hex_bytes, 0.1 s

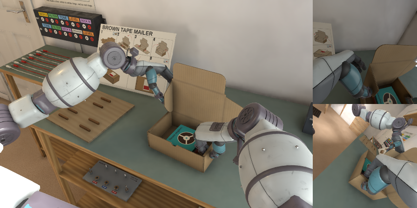R 130 646 597, 4 97 24, -80 -11 58, 4, tips 21 45 153, 28 68 154, 6 70 154. L 13 554 815, 48 77 -43, -58 -8 -81, 65, tips 21 -15 153, 30 -101 154, 5 -101 155. Base. Camera 710, -4 59 81, 100 6 0

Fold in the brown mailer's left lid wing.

800800800800800800FFF8008008008008008008008008008327F78357F787880073A800800800800800800800800800800800800
